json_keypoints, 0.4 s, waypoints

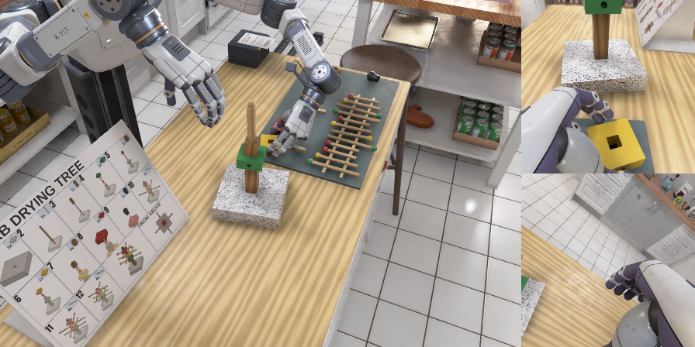R 680 -207 381, -1 0 -100, 95 32 -1, 80, tips 15 -1 124, 21 95 125, 4 94 125, -12 95 122, -28 94 107. L 585 124 39, -49 -38 -79, -62 79 0, 68, tips 15 -5 125, 24 -87 125, 7 -88 126, -10 -40 66, -21 -39 60. Base. Camera 1229 -622 882, -48 52 -70, 73 68 1
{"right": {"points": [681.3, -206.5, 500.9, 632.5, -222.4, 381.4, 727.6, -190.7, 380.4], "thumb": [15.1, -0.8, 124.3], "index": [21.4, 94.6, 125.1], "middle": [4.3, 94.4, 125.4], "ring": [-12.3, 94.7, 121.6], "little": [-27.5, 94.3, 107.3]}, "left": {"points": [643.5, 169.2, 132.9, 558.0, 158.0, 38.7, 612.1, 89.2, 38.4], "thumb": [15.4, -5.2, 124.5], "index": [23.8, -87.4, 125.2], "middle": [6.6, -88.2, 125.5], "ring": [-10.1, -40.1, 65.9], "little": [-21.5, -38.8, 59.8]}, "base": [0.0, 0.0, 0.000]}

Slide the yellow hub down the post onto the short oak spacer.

{"right": {"points": [681.1, -206.7, 500.9, 632.2, -222.7, 381.4, 727.7, -190.8, 380.5], "thumb": [15.6, -1.2, 123.6], "index": [21.1, 94.5, 124.9], "ring": [-12.2, 93.9, 121.6], "little": [-28.0, 94.9, 107.4]}, "left": {"points": [642.2, 167.9, 127.1, 561.0, 151.3, 32.8, 606.6, 93.4, 32.6], "thumb": [15.5, -11.0, 124.5], "index": [23.8, -79.7, 125.1], "middle": [6.6, -80.2, 125.5], "ring": [-10.2, -40.3, 65.3], "little": [-20.9, -38.9, 59.6]}}
